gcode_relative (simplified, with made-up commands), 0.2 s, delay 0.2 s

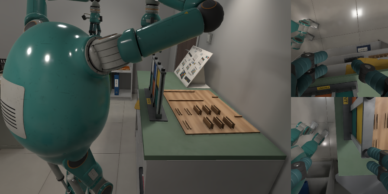R 309 -189 363, 1 1 -100, 64 -77 0, 84, tips 0 -51 146, 12 50 147, -12 50 147. L 380 269 355, -1 1 -100, 89 45 0, 35, tips 0 27 145, 12 -26 147, -12 -26 147. Base. Camera -392 -661 482, 76 51 -40, 58 -81 6

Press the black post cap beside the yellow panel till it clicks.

T1 G91 G1 X-2.1 Y4.9 Z2.8 A0.0 B0.0 C0.0 S126.1
T1 M100 (index) 0.0 1.8 -0.4
T1 M100 (middle) 0.0 2.6 -0.6
T2 G91 G1 X0.0 Y0.0 Z0.0 A0.0 B0.0 C0.0 S35.7
